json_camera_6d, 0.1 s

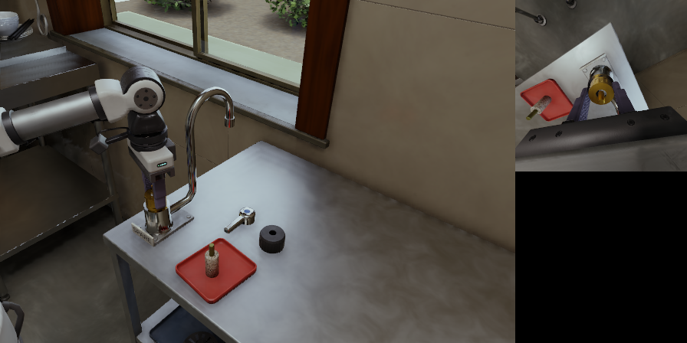R -205 48 778, -6 82 57, -57 -49 66, 41. Base. Camera 584, 5 -82 -57
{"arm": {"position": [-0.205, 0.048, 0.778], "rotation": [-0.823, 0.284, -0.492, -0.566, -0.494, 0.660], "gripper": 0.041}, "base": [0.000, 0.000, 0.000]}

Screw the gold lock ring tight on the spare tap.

{"arm": {"position": [-0.205, 0.047, 0.779], "rotation": [-0.832, 0.275, -0.481, -0.551, -0.500, 0.668], "gripper": 0.061}, "base": [0.000, 0.000, 0.000]}
